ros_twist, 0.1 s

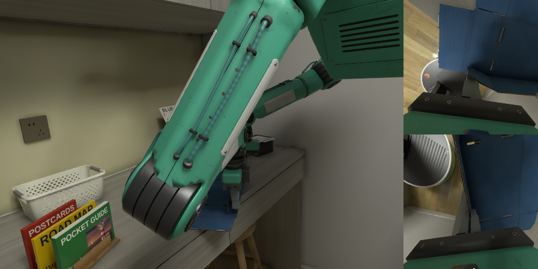R 510 -45 52, 3 3 -100, 79 62 4, 3. L 385 118 38, 5 -6 -100, 61 -79 8, 0. Base. Camera -140 622 412, 78 -59 -22, -62 -78 -8

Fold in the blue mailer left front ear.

right_twist: {linear: {x: 0.000, y: 0.000, z: 0.000}, angular: {x: 0.00, y: 0.00, z: 0.00}}
right_gripper: {position: 0.000}
left_twist: {linear: {x: 0.165, y: -0.002, z: -0.001}, angular: {x: -0.09, y: -0.06, z: 0.00}}
left_gripper: {position: 0.000}
cmd_vel: {linear: {x: 0.000, y: 0.000}, angular: {z: 0.00}}
